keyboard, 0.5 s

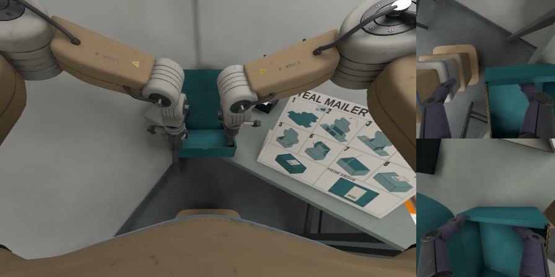R 96 456 356, 12 90 43, -12 44 -89, 70, tips 0 -45 146, 0 42 146. L -112 471 266, -9 100 0, 3 0 100, 112, tips 0 65 146, 0 -64 147. Base. Head 0 55. Camera 529, 0 82 57, 100 0 0

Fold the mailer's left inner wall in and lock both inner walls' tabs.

R> d4 f5 s1 x11 thumb 0 1 0 index 0 -5 0 L> a5
